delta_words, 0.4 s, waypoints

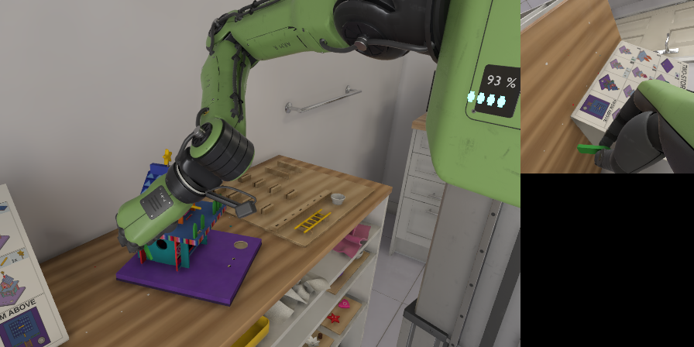R -178 349 520, -33 76 57, -74 17 -65, 0, tips 15 39 124, 16 55 125, 6 44 70, -10 41 63. Base. Camera 1439, 1 39 92, 100 -3 0

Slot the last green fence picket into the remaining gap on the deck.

R near 2 tipaway 0t500502499i500498499m500500500r500499500 B500500466
